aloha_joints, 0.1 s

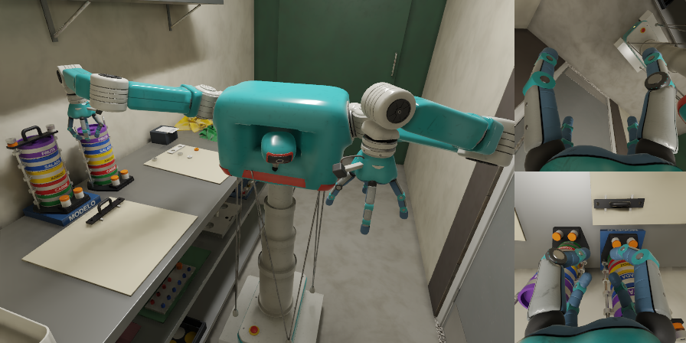R joints 100 43 100 97 -105 -90 -74, 189 -686 295, 0 -2 -100, 69 -72 1, 40, tips 0 -27 123, 26 0 123, 0 27 123, -27 0 123. L joints 80 69 -48 110 -75 108 -28, 408 278 340, 0 0 -100, 0 -100 0, 126, tips 0 73 123, 73 0 123, 0 -73 123, -73 0 123. Torso joints 477. Base. Camera 959 226 696, -83 -28 -47, -32 95 0
[1.389, 1.202, -0.845, 1.926, -1.317, 1.888, -0.490, 1.00, 0.000, 0.073, 0.123, 0.073, 0.000, 0.123, 0.000, -0.073, 0.123, -0.073, 0.000, 0.123, 1.737, 0.757, 1.743, 1.691, -1.826, -1.563, -1.292, 0.32, 0.000, -0.027, 0.123, 0.026, 0.000, 0.123, 0.000, 0.027, 0.123, -0.027, 0.000, 0.123, 0.477, 0.000, 0.000, 0.000]

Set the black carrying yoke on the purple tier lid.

[1.390, 1.202, -0.844, 1.926, -1.316, 1.889, -0.490, 1.00, 0.000, 0.073, 0.123, 0.073, 0.000, 0.123, 0.000, -0.073, 0.123, -0.073, 0.000, 0.123, 1.689, 0.658, 1.835, 1.777, -1.753, -1.506, -1.277, 0.32, 0.000, -0.027, 0.123, 0.027, 0.000, 0.123, 0.000, 0.027, 0.123, -0.027, 0.000, 0.123, 0.477, 0.000, 0.000, -0.001]
